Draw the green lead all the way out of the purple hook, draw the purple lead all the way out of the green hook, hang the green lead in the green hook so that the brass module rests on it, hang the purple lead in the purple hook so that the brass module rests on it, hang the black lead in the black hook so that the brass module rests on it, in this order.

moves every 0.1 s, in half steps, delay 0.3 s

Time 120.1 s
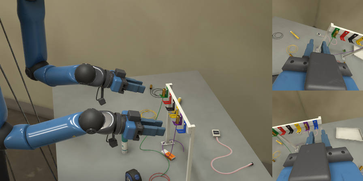C531 R524695521595526519520500402026e393702520 L508702600588541525531492405030e398701634

L497534622479462517500
L503534621479460515500
L509534621478460512500
L514534620478460512500
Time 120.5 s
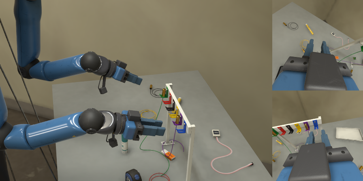C531 R524695521595526519520500402026e393702520 L506709627573558537555483418030e392700633

L516536619476460512500
L522540614476464510500
L524542613476466510500
L527544610474470511500
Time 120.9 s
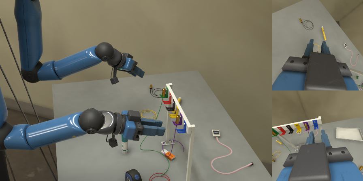C531 R524695521595526519520500402026e393702520 L508717653555571544578477441030e400702627

L528548606471472513500
L529556602470474517500
L529562596470478519500
L526566578466482524500
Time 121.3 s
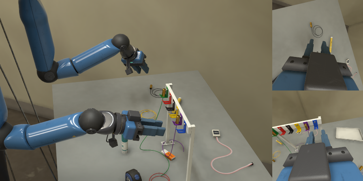C531 R524695521595526519520500402026e393702520 L514728677538584539590475466030e418701631

L522568560463486527500
L519562545465490528500
L514554531467492528500
L509540519475494522500
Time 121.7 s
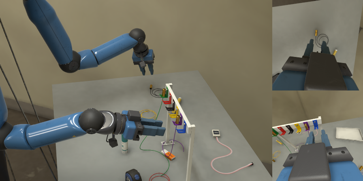C531 R525695521595526519520500402026e393702520 L519743694518596520598485485030e439694645

L505524512484496514500
L501512504
hold
L498498499500500500500
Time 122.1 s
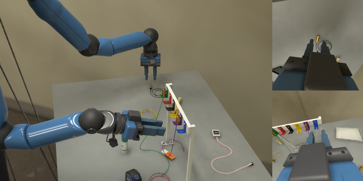C531 R525695521595526519520500402026e393702520 L522752699501600501600500491030e454683657

L500498500
L500500500
hold
L500510500500502500500
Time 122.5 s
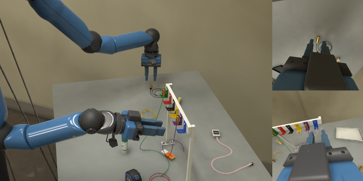C531 R524695521595526519520500402026e393702520 L522752699500600500600500491030e455682657

L502520499
L502528499500502500500
L502530501
L502528501
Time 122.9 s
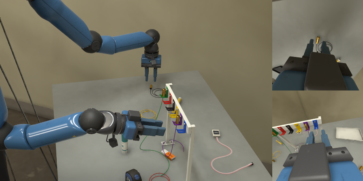C531 R525695521595526519520500402026e393702520 L522755699500600500600500490030e455681658

L502526501
L500522500
L500518500
L498510499
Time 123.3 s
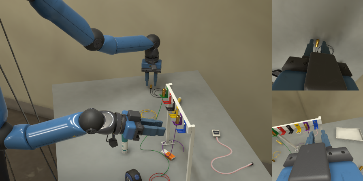C531 R525695521595526519520500402026e393702520 L522761699500600500599500490030e458679659

L500502500
hold
L500502500500502500471
hold
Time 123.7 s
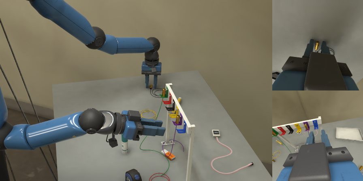C531 R524695521595526519520500402026e393702520 L522764699500600500599500490030e458678659

hold
hold
hold
hold
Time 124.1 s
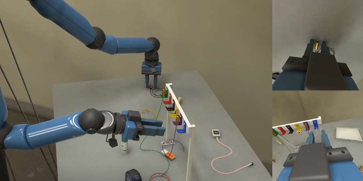C531 R524695521595526519520500402026e393702520 L522764699500600500599500489030e458678659

hold
hold
L496486499
L496470499502500501500
L497456497508500494500
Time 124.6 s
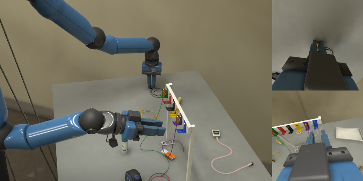C531 R525695521595526519520500402026e393702520 L523764699501600500599499489011e458678659

L494446492516502488500
L487442486521502483500
L484438483529502479500
L481436480534504474500
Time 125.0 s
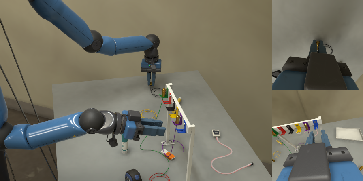C531 R525695521595526519520500402026e393702520 L522757699504600504599497489011e451686654

L476426466539506472500
L470414450544508471500
L469408433544512475500
L469410419541516478500
